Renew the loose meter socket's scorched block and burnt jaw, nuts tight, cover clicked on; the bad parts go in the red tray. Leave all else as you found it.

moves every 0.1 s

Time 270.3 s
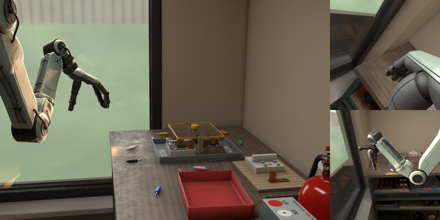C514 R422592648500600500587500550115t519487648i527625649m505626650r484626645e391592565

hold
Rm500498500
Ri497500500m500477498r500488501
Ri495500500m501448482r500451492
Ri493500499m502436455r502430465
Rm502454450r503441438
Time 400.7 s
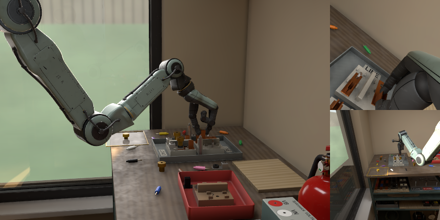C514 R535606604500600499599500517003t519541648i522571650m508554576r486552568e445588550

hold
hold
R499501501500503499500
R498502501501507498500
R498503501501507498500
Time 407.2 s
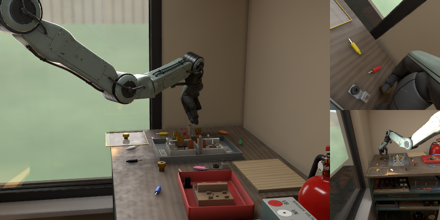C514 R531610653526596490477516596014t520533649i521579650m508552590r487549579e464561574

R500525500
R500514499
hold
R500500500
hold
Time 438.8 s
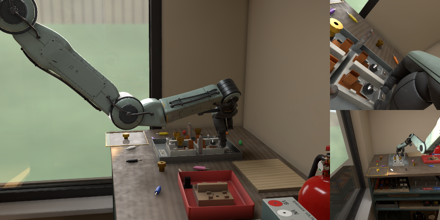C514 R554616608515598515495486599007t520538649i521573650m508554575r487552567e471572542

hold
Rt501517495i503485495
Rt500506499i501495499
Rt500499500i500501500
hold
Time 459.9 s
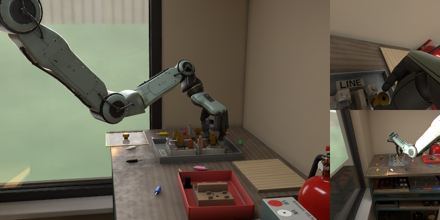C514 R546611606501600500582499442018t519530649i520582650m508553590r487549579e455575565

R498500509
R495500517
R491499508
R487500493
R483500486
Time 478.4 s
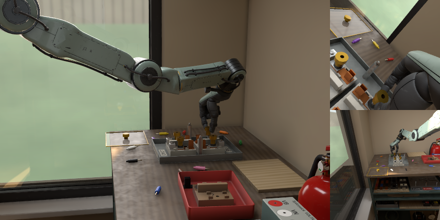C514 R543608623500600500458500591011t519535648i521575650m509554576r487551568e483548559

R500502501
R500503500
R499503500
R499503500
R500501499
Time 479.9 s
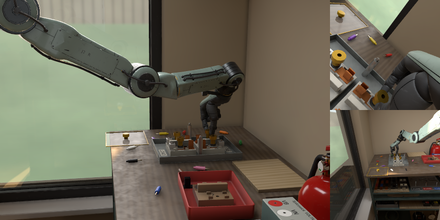C514 R543610622500600500469500595011t519535648i521575650m509554576r487551568e480554557

R500501500500522500500
R500500500500527500500
R500500499500529500500
R500501499501530500500
R500501500500533499500
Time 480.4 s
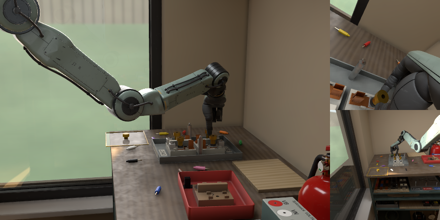C514 R543610622500600500518500598011t518535648i521575650m509554576r487551568e468571553

R500500500500535499500
R499501500500535499500
R499501500500535500500
R500501500500535500500t505515496
R500501500499535499500
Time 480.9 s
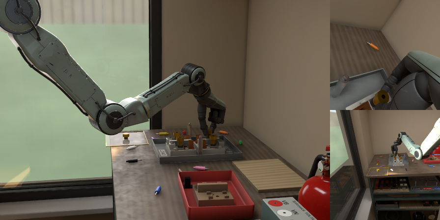C514 R543610622500600501576499566011t518535648i521575650m509554576r487551568e455581554

R499500500499534499500
R499501500499534500500
R499501500499535500500
R499500500499536500500
R499501501499537500500
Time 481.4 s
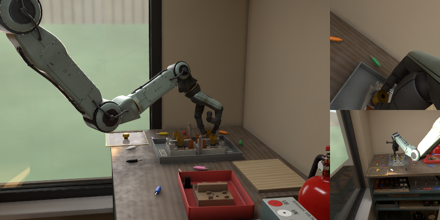C514 R543610621500600501600500505011t520535648i521575650m509554576r487551568e451580562

R499501501499538500500
R499500501499538500500
R499500501499537500500
R500500500498525500500
R500500500498510500500
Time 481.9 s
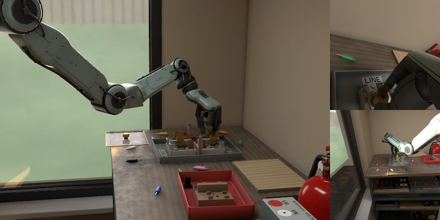C514 R542610621501600500583499444011t519535648i521575650m509554576r487551568e455569574

R500500500
hold
R500500500500500501500
hold
Rt502509498i501492498
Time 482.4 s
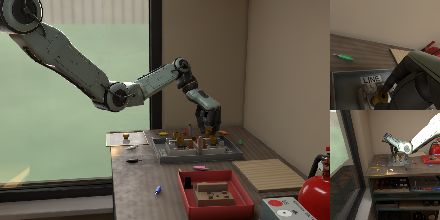C514 R542610621501600499582499443012t519534648i521576650m509554576r487551568e455568575

Rt500502500i500499500
Rt500499500i500501500
hold
Rt500499500
Ri500501500
Rt500496500i499504500
Rt501496500
Rt501497500m500499502r500499502
Rt501500500m500499507r500498506
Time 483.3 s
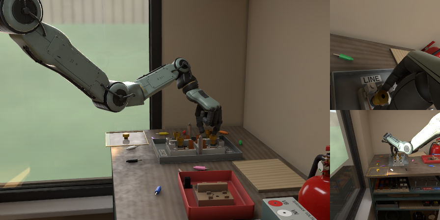C514 R542610621501600499582499443019t520529649i520581650m509554576r487551568e455568575

Rt500501500i500501500m500498509r500499506
R501500501m500497506r500499507
R500499505500501500500m499498505r500499506
R498499514m499500503r500499505
R495499515
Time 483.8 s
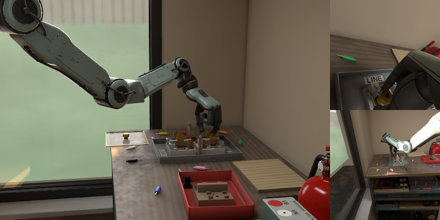C514 R542610624501600499581499442018t520530649i520583650m508550586r487549578e456565577

R490500502m500501502
R485500490m500501502
R481501486i500493499m500501502
R484500487i500490498
R501500487i501489498
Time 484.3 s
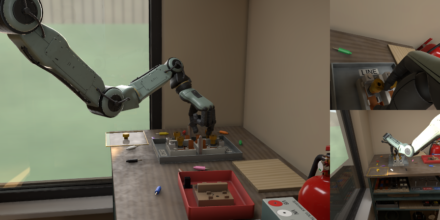C514 R536610620501600500581499442018t520530649i520582650m508552589r487549579e451572574

R516501487500500501500i501492498
R522501490i499500500
R520500497i500503501
R516500506i499504501
R515499513
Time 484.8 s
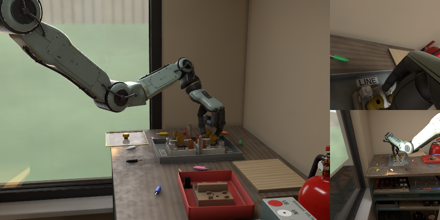C514 R545610619499600499582500442024t513524649i520582650m508552589r487549579e457568574

R518499514t506505500
R515500513t509510499
R500500513t507513499
R485500512t503511498
R478499509t499502500
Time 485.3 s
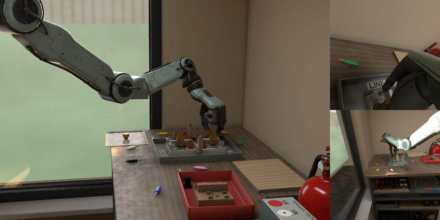C514 R545610626500600500581500442014t522534648i520582650m508552589r487549579e459561579

R479499502t498498500
R484500493
R485501487i500498500
R481501486t499499500i500493499
R484501488i500491499
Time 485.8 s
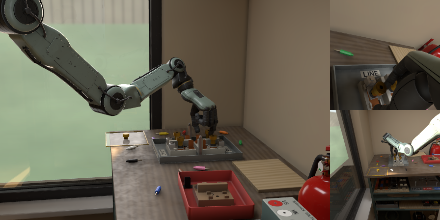C514 R536610621500600500581500442020t520531648i519587651m508552589r487549579e452571574

R501500487i500490499
R517500487
R523501490i500501500
R520500497
R515500507
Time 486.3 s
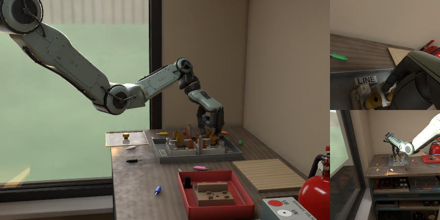C514 R544610617499600499582500442020t516528648i520581650m508552589r487549579e456569573

R515499513
R519499514t506504500
R516500513t509509500
R501500514t509514499
R485500512t504512499
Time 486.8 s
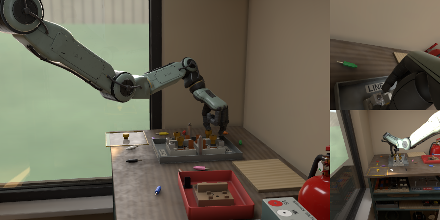C514 R549611624499600499581500442018t521530649i520582650m508552589r487549579e461560578

R477499509t500502500
R478499502t498498500
R484500493t497496500
R485502487
R481501486i499494499
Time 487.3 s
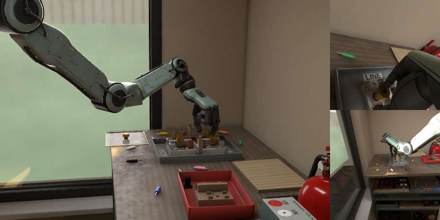C514 R540610624501600500581499442021t520530648i520589651m508552589r487549579e454568576

R484500488i499491499
R501500487i500490498
R517501487
R523501491i500501500
R521500497
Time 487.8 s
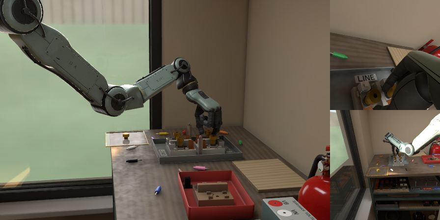C514 R542610617500600500581500442017t519530648i520580649m508552589r487549579e454571572

R515500507
R514499513
R518500514t506506500
R516500513t508510500
R501500513t507513499
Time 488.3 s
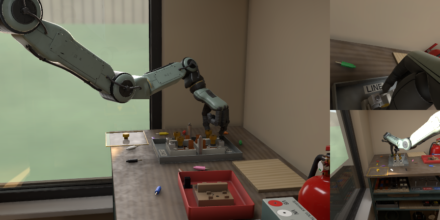C514 R549610623499600499582500442023t520525649i520582650m508552589r487549579e461561577

R485499512t503511499
R477499509t499501500
R479499502t498497500
R484500493
R485501487
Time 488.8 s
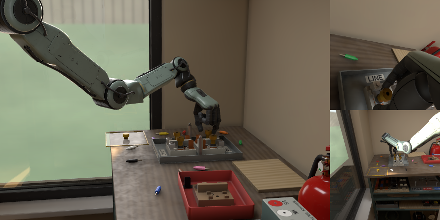C514 R541610625501600500582499442020t520531649i521588651m508552589r487549579e455566577

R481501486t499499500i499494499
R486501491i499491499
R509500498i500490499
R524500502i501492499
R519500503
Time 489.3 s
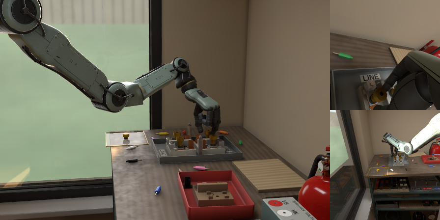C514 R542610622500600500581500442017t520530649i520580650m508552589r487549579e455568575

Ri500495499
R500499500i500501500
Ri500503500
R500500504
R499501513
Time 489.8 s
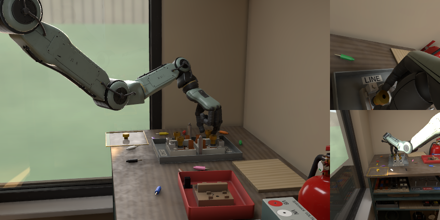C514 R542610622500600500581500442017t520530649i521581650m508552589r487549579e456566576

R495500514
R489499502
R484500491
R480501486i499493499
R485500487i500490499
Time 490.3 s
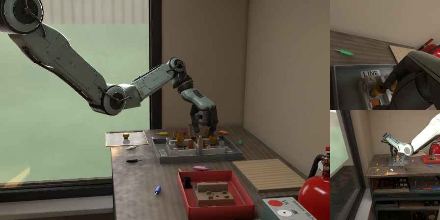C514 R537610622500600500581499442022t520530649i520589650m508552589r487549579e452570574

R501500487i500489499
R516501487
R522501490i499500500
R521500497i500502500
R516500506i500503500
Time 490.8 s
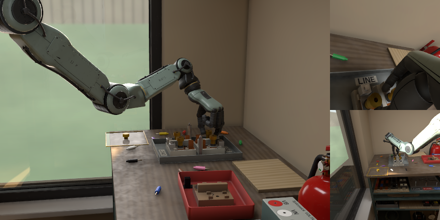C514 R544610617499600499582500442021t516526649i520581650m508552589r487549579e456569573

R514499513
R518500514t506506500
R515500513t509510499
R500500513t507514499
R485499512t503511498
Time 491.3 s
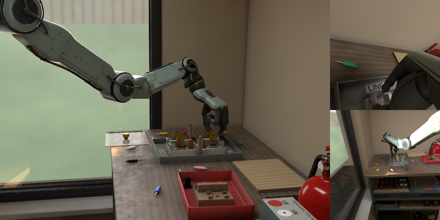C514 R548611625499600499581500442016t522532648i520582650m508552589r487549579e460560578

R478499509t499502500
R479499502t498497500
R484500493t498496501
R485501487
R481501486i499494499
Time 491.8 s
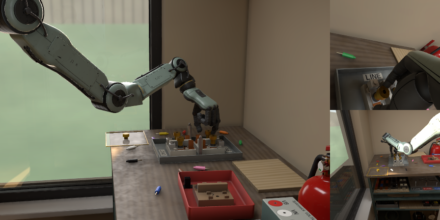C514 R540610624501600500581499442021t520530649i520589651m508552589r487549579e454568576

R484501487i499491499
R501500487i500490499
R517500487i500495500
R523501491i500500501
R521500497i500502500
